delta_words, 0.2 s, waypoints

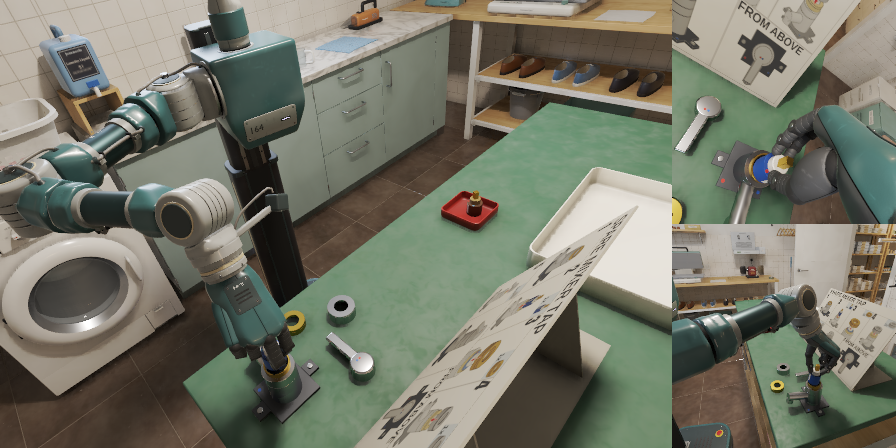R -154 474 336, -10 99 11, 57 15 -81, 16, tips 15 31 124, 24 61 125, 6 62 126, -10 43 56, -22 42 51. Camera 602, -8 62 78, 99 12 0

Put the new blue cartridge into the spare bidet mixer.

R right 1 down 3 near 2 close 15t501519494i499493497m500490496r500500500l500500500
